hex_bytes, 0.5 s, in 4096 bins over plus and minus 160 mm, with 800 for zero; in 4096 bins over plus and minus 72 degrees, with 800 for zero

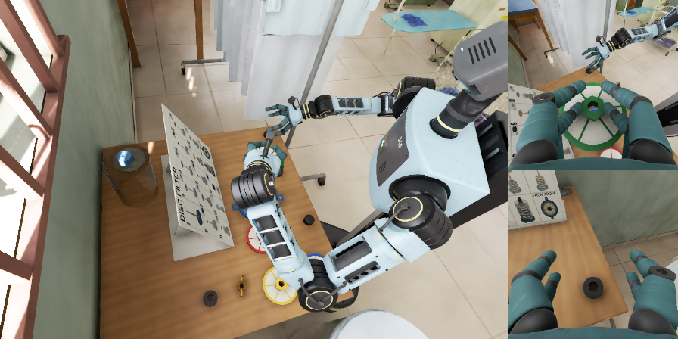R 171 766 784, -87 50 -2, -2 0 100, 101, tips 19 -59 131, 19 59 131, -19 59 131, -19 -59 131. L 108 549 444, 23 50 83, 96 0 -27, 20, tips 19 18 131, 19 -18 131, -19 -22 132, -19 22 132. Base. Camera 848, 11 81 57, 99 -13 0

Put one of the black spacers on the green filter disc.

80080080080080080018B8008008008008008008008008008008008007CB8778A57B27FB82FD1F8008008008008008008008357D38007CC7D3800800800
